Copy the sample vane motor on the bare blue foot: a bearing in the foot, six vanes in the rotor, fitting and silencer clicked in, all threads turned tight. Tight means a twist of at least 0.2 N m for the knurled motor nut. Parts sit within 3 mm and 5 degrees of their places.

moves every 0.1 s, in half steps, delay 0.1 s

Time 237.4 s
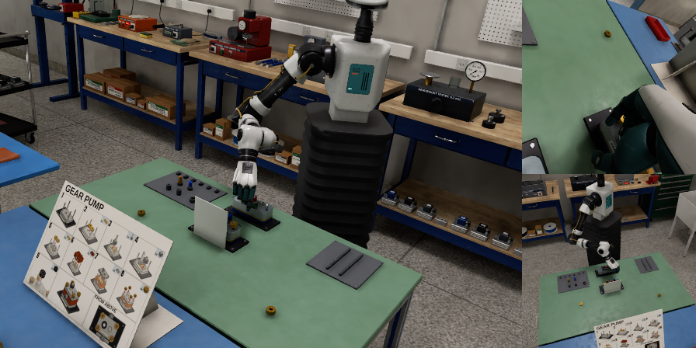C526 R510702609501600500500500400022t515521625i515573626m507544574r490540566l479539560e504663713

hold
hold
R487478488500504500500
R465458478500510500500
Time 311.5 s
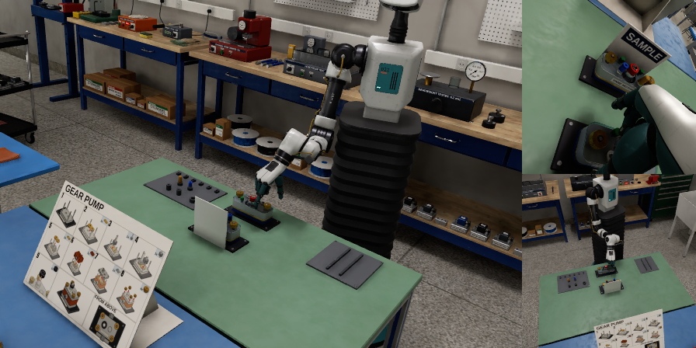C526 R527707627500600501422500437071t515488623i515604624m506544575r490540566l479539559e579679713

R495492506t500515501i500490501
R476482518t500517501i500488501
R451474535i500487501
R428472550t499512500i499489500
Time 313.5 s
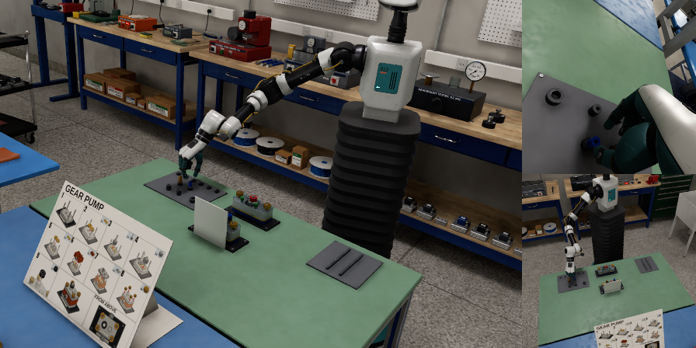C526 R454714677501600500421501439013t515527624i515566625m506544574r490540566l478539560e526645751

hold
hold
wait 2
R503496498
hold
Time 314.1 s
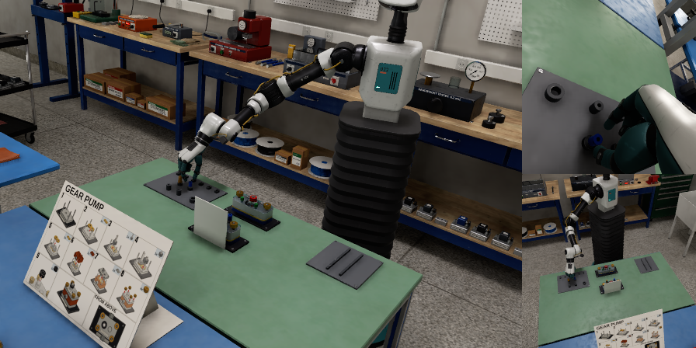C526 R454716677500600500421500439013t515527624i515566625m506544574r490540566l478539560e527647749

R503494498
hold
hold
hold
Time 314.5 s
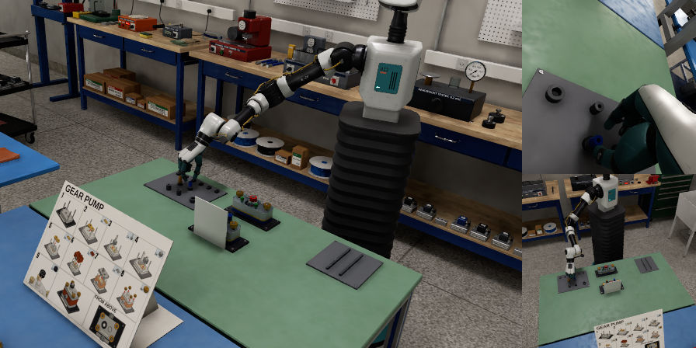C526 R454716677500600500421500439013t515527624i515566625m506544574r490540566l478539560e527647749

R506502501
R507508502
R507522502
R503528500
R504524499
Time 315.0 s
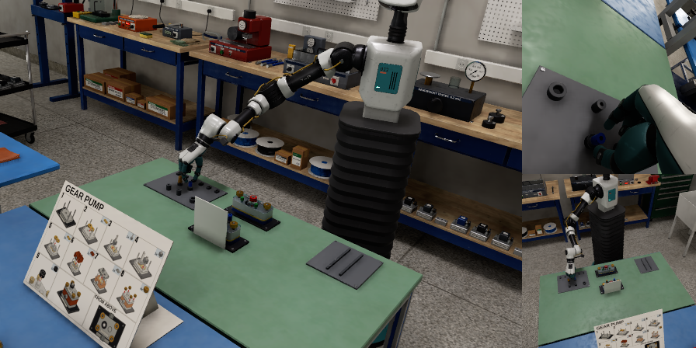C526 R454718677500600500421500439013t515527624i515566625m506544574r490540566l478539560e528649749

R503512500
hold
hold
hold
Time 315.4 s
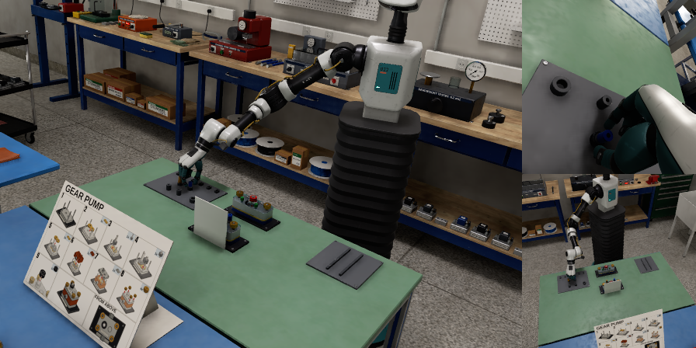C526 R454722677500600500421500439013t515527624i515566625m506544574r490540566l478539560e530652747

Rt500505500i500497500
hold
Ri500497500
Rt500504500i500497500
Rt500503500i500497500
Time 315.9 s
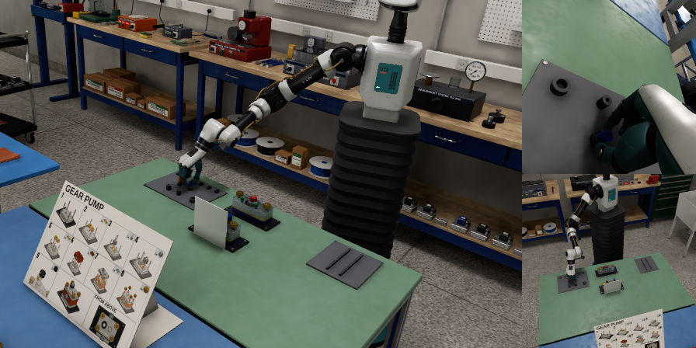C526 R454722677500600500421500439008t515531624i515564625m506544574r490540566l478539560e530652747

Rt500503500i500496500
Rt499504500i500496500
Rt500502500i500501500
Rt500503499i500497499
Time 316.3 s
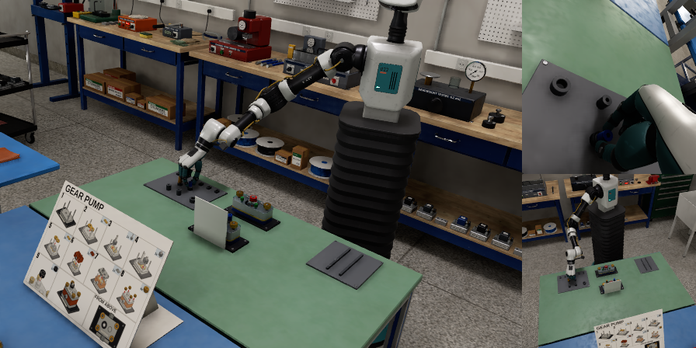C526 R454722677500600500421500439003t515534624i515561625m506544574r490540566l478539560e530652747

Rt501507497i501493497m500500497r500500498l501500498
R502496499t501510496i502489496r500500497
R502488499m500500497l501501497
R504480499m500500497r500500497
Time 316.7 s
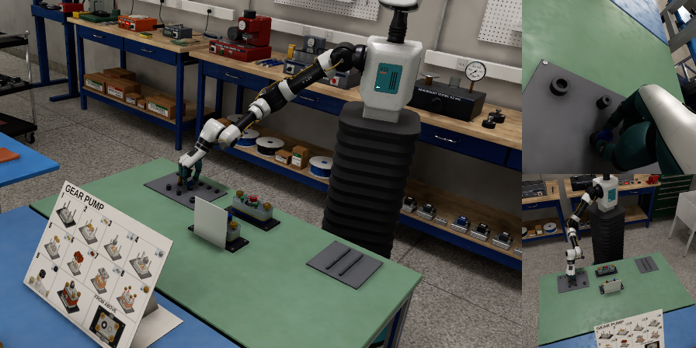C526 R454722677500600500421500439002t515535624i516560625m506544572r490541564l479539558e530652747

R503472500m500500497r500500497l501500498
R504474499m500500497l500500498
R503480500m500500497r500500497l500500498
hold
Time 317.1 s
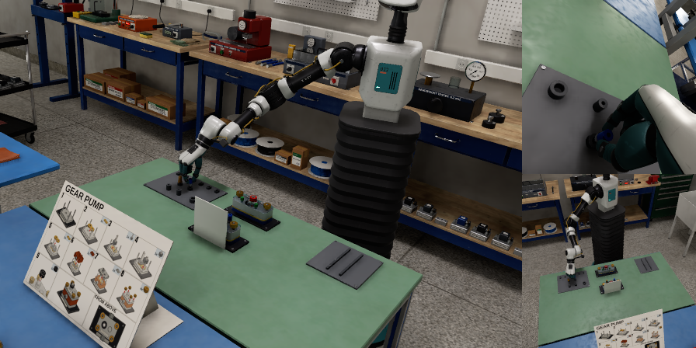C526 R454718677500600500421500439001t515535624i516559625m506544569r491540561l479540555e528649749

Rm500500497r500501497l500501498
hold
Rt502510497m500500497r499501498l500501498
R506482498
R511460494498502501500
